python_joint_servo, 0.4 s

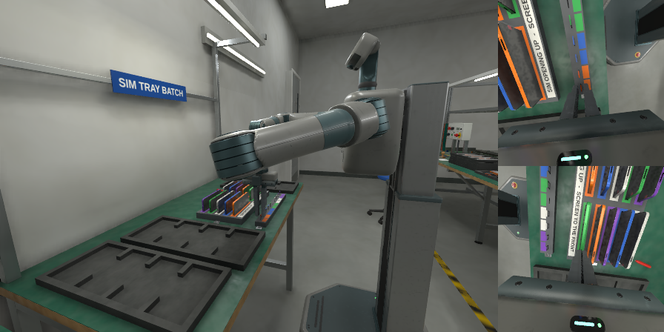R joints 91 28 -96 112 -91 85 -6, 533 -82 913, 0 0 -100, 100 1 0, 2. L joints 76 51 -91 136 75 -88 -4, 420 219 847, 0 0 -100, -100 0 0, 13. Torso joints 683. Base. Camera 152 997 1193, 37 -91 -19, -93 -37 -2
right.servo_j([1.594, 0.492, -1.668, 1.963, -1.587, 1.483, -0.106])
right.gripper.move(0.002)
left.servo_j([1.324, 0.888, -1.582, 2.374, 1.311, -1.543, -0.076])
left.gripper.move(0.013)
torso.move(0.683)
base.move(0.000, 0.000, 0.000)

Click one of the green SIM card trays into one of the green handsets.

right.servo_j([1.591, 0.493, -1.695, 1.963, -1.600, 1.457, -0.106])
right.gripper.move(0.000)
left.servo_j([1.315, 0.887, -1.586, 2.370, 1.299, -1.538, -0.078])
torso.move(0.682)
